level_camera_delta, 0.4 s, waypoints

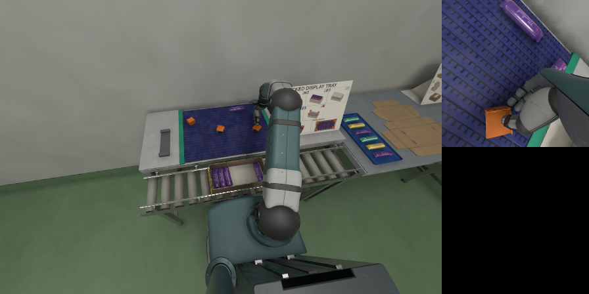R 236 713 674, 8 85 -52, -8 52 85, 18, tips 16 30 124, 21 63 126, 4 64 125. Base. Head -7 56. Camera 1610, 0 83 56, 100 0 0

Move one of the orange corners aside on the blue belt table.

R500508499500500500501t500500500m500499500 B500500500
